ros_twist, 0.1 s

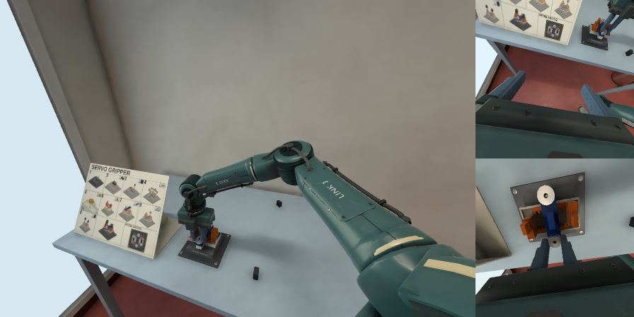R 534 -120 887, 0 0 -100, -67 -75 0, 23. L 439 270 981, 51 -52 -69, -71 -71 0, 110. Base. Camera 111 -44 1359, 81 -44 -39, -48 -88 0

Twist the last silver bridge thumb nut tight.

right_twist: {linear: {x: -0.001, y: 0.000, z: 0.000}, angular: {x: 0.02, y: -0.07, z: -2.09}}
right_gripper: {position: 0.012}
left_twist: {linear: {x: 0.000, y: 0.000, z: 0.000}, angular: {x: 0.00, y: 0.00, z: 0.00}}
left_gripper: {position: 0.110}
cmd_vel: {linear: {x: 0.000, y: 0.000}, angular: {z: 0.00}}
